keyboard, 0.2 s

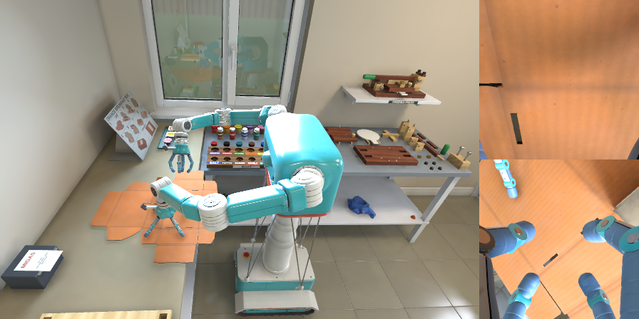R -245 762 963, 1 84 -55, -2 55 83, 55, tips 0 -34 123, 34 0 123, 0 34 123, -34 0 123. L -268 889 739, 0 100 0, -73 0 68, 126, tips 0 105 99, 105 0 99, 0 -105 99, -105 0 99. Base. Camera 877, 3 58 81, 100 -5 0

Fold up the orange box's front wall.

R> d37 f3 s3 i2 e4 j2
